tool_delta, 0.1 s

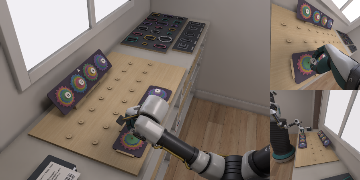R 9 679 634, -1 100 2, -42 -2 91, 21, tips 15 29 124, 24 65 125, 6 65 125, -10 43 56, -22 41 51. Base. Camera 756, 1 61 79, 100 -2 0

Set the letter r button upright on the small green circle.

R500500500500500500485t501513496i499494499m500494498r500500500l501500500 B506518486
